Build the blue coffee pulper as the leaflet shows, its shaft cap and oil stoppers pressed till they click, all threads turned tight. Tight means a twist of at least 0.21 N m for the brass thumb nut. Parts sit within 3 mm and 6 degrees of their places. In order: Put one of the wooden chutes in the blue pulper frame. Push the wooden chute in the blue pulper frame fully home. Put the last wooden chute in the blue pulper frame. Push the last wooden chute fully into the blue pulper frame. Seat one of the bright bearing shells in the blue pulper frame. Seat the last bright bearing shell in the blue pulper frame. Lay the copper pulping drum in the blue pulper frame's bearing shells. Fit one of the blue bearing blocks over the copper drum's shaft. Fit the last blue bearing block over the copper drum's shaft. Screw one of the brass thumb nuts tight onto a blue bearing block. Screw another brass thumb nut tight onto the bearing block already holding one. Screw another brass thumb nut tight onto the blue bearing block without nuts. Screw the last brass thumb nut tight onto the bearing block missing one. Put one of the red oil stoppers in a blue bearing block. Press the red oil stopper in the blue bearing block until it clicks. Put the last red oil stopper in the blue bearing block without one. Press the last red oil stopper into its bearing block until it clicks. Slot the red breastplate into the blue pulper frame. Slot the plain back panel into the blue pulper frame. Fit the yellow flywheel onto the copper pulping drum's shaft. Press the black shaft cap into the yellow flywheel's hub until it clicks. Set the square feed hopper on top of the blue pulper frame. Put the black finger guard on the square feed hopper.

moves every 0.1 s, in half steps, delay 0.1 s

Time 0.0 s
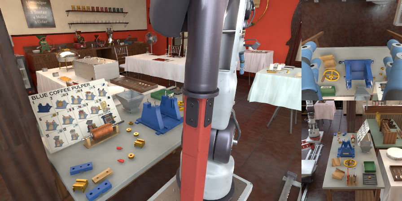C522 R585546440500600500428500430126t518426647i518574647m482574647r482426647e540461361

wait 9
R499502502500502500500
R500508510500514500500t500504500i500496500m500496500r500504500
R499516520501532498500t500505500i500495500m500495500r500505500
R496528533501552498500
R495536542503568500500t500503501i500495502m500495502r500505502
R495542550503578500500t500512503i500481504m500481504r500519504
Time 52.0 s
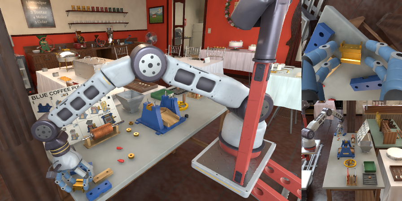C522 R428628375522598498403522509051t518466646i518534646m482534646r482467646e496522391

Rt500503500i500497500m500497500r500503500
Rt500507500i500493500m500494500r500506500
Rt500510500i500490500m500490500r500509500
R500500500500502500500t500502500i500496500m500496500r500504500
Rt500505498i500492498m500491498r500509498
Rt500508497i500486496m500487496r500514496
Rt500510497i500485496m500485496r500515496
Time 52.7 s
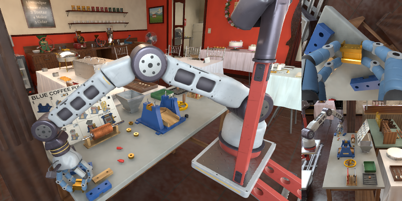C522 R428628375522598498403522510036t518474646i518526646m482526646r482474646e496522391

Ri500486496
hold
R500486500
R500462500
R500428500500496500500
R500396500500492500500
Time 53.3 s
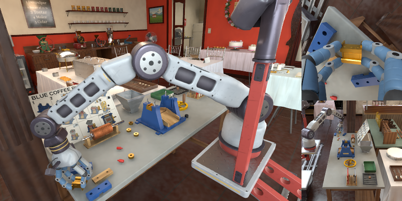C522 R428624375522598498403522510035t519475645i518525646m482525646r482474646e497520392

R498374499500490503500
R498364499500488503500
R503364503500484500500
R507362511500482500500
R523378532500482500500
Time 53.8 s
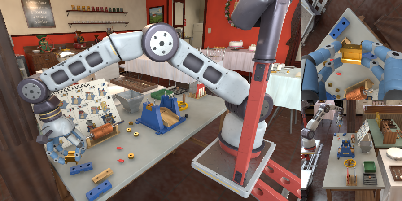C522 R428596375520598500402520501035t519475645i518525646m482525646r482474646e504507392

R545402562500482500500
R564438590500480500500
R574468603500482500500
R579490610500484500500
R580498614501484498500
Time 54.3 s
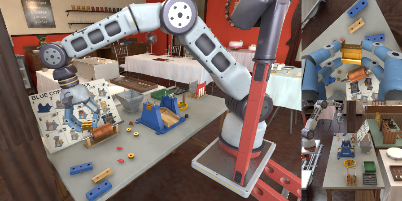C522 R442575394519598503403519483035t519475645i518525646m482525646r482474646e519490400

R580498614501484498500
R579498612500484500500
R580498611500484500500
R579498612501484498500
R580498611501484498500
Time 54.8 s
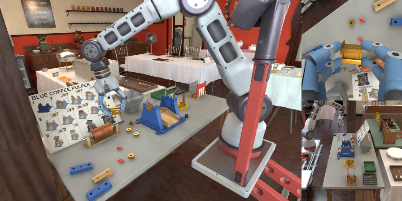C522 R459575420518598505406519471035t519475645i518525646m482525646r482474646e535477412

R580498614500486500500
R579498612500486500500
R579498612503484500500
R580498611503484500500
R580498611501484498500
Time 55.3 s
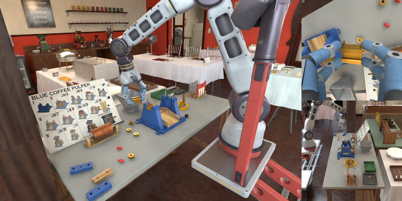C522 R481575451517598508411519458035t519475645i518525646m482525646r482474646e549470421

R578498614501484498500
R579498612501484498500
R579498612501484498500
R579500612501484498500
R578498614503484500500
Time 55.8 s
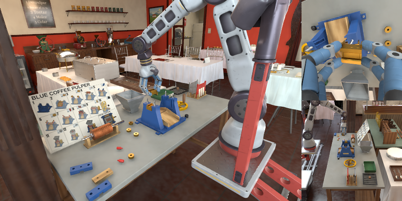C522 R499575477516598510417519447035t519475645i518525646m482525646r482474646e559468428

R578498614503486500500
R578500614501484498500
R576506613501484498500
R566530594503484497500
R544564564504486498500
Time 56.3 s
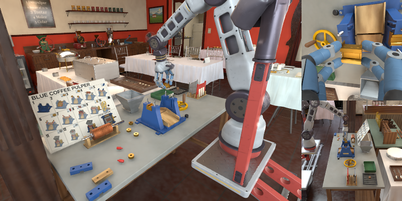C522 R521576508515598512426519435035t519475645i518525646m482525646r482474646e565468437

R522580533501490498500
R507572513501494498500
R500548503
R498522499
hold
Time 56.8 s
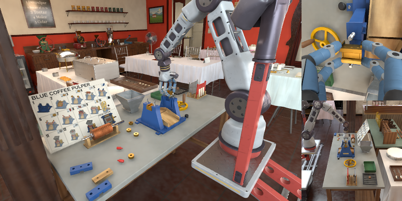C522 R525591515515598514431521431035t519475645i518525646m482525646r482474646e562472446

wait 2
R501500498500502500500
R503504497500504500500
R504504495500504500500
R503502497
R501502498
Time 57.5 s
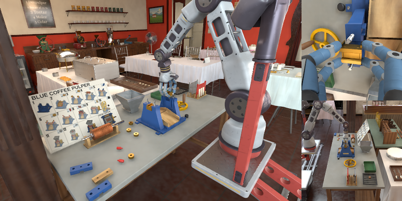C522 R525592514516598514430521432035t519475645i518525646m482525646r482474646e561473447

R500508500
R500510500
R500512500
R500510500
R500512500
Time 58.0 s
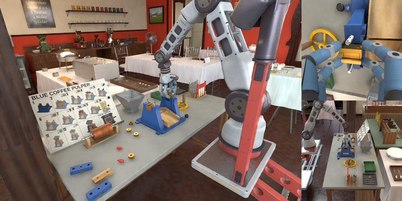C522 R526594514516598514429521432035t519475645i518525646m482525646r482474646e561473448

R500512500
R500512500
R500512500
R498510499
R498510499
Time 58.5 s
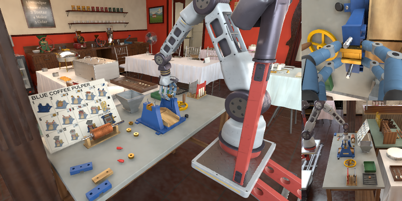C522 R526598514516598514429521432035t519475645i518525646m482525646r482474646e559474449

R498510499
R500512500
R500510500
R500506500
hold
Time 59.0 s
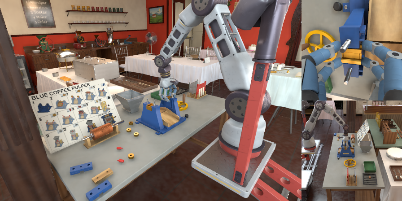C522 R526600514516598514429521432035t519474646i518525646m482525646r482474646e558475450

hold
R500498500
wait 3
R500502500t500504499i500492498m500492498r500509498
R500504500t500501500i500499500m500499500r500502500
Rt500499500i500501500m500501500r500499500
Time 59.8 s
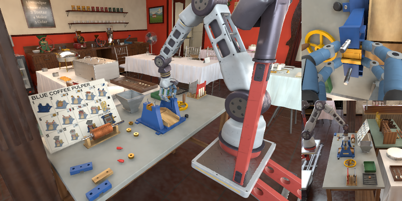C522 R526600514516598514429521432035t519474646i518525646m482525646r482474646e558475450

hold
Rt500499500i500501500m500501500r500499500
Rt500499500i500501500m500501500
Rt500497500i500504500m500504500r500497500
Rt500496500r500496500
Rt500498500i500502500m500502500r500497500
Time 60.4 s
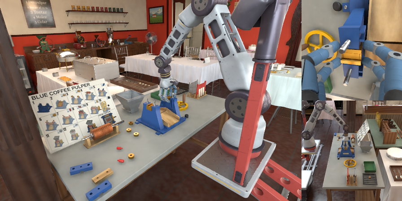C522 R526601514516598514429521432042t519471646i518529646m482529646r482471646e558475451

R500488500t500498500i500503500m500503500r500497500
R500466500t500495500i500506500m500506500r500495500
R491438495500504500500t500491501i500510501m500510501r500491501
R479416488500510503500t500489501i500511501m500511501r500490501
R454414474501520506500r500492500
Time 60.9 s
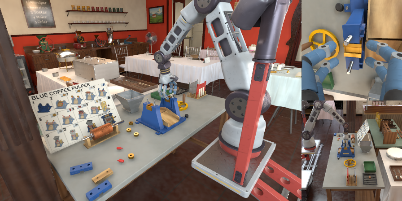C522 R525593514516598514428521434058t519463646i518537647m482537646r482463647e560473448

R427430457502532507500
R403452442501540508500
R395464436501544508500r500499500
R392472436501546511500
R391478435501546511500
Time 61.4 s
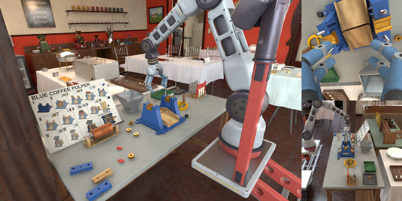C522 R504578501513598511410517459069t519457647i518542647m482542647r482457646e559471439

R389484434500546510500
R389492434500546510500
R389498434500546510500
R389500434500546510500
R389510434498546509500
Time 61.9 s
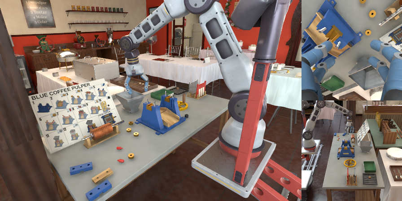C522 R476575484509599508400509498069t519457647i518542647m482542647r482457647e547474435

R393524435498548509500
R398540438498548509500
R401556441498548509500
R407570446497548507500
R413580448497548507500
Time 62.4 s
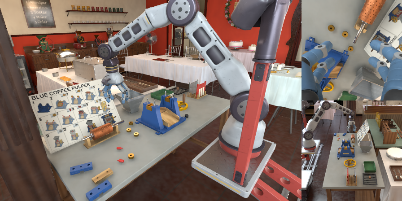C522 R450584468505600504408503538069t519457647i518542647m482542647r482457647e530483433

R421582452497544507500
R426578455498542506500
R438566463498534506500
R453550472498526506500
R471528482499516504500
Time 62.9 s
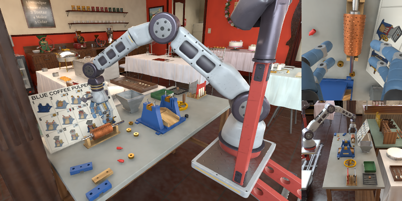C522 R432602456501600500426501568069t519457647i518542647m482542647r482457647e514498432

hold
hold
R502500501
hold
R502504501
R502516504
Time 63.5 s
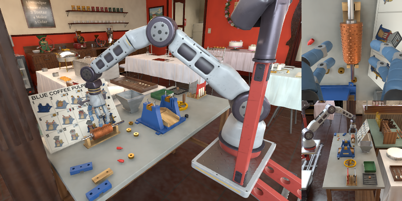C522 R429605455500600500430500571069t519457647i518542647m482542647r482457647e511501431

R505532507
R505544507498498499500
R503546505
R503548503
R502546501
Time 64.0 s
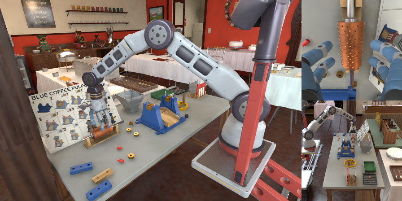C522 R430613456500600499429501571069t519457647i518542647m482542647r482457647e509504433

R500542500
R498536499
R501524498
hold
hold
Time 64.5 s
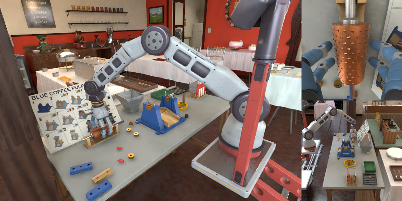C522 R430622456501600499429501571069t519457647i518542647m482542647r482457647e506508434

hold
Rt500502500i500499500m500499500r500502500
Rt500505500i500495500m500495500r500505500
Rt500508500i500492500m500492500r500509500
Rt500510500i500489500m500489500r500511500
Rt500502500i500497500m500497500r500503500
Rt500509498i500488498m500488498r500512498
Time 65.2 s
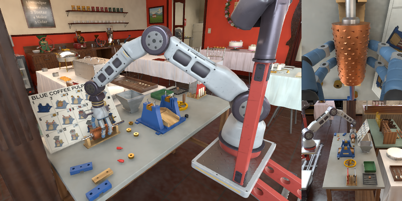C522 R430622456500600499429501571055t519464647i518536647m482536647r482464647e506508434

Rt500515496i500479494m500480494r500521494
Rt500520495i500472492m500472492r500528492
Rm500474492
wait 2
R497494500
hold
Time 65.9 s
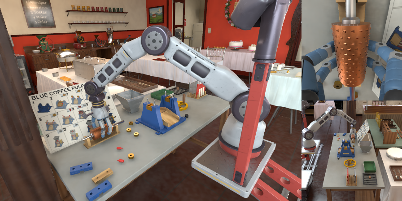C522 R430623456500600499429501571047t519468646i518532646m482531646r482468646e506508434

hold
R500494500
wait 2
R502468501
R506440502
R520406511
R539386519500502500500
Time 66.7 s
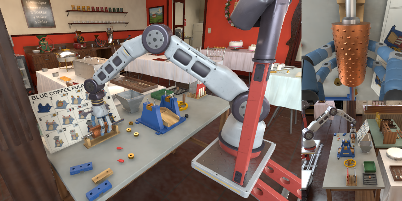C522 R430620456500600499429501571048t519468646i518532646m482531646r482468646e508506433

R556372530
R562372532
R566378536
R568378534
R578388540
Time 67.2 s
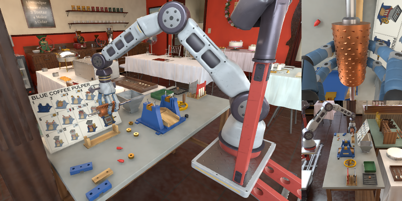C522 R443590463500600500430500571048t519468646i518532646m482531646r482468646e524488433

R590404544
R605428554
R613452560
R621480564
R622498562
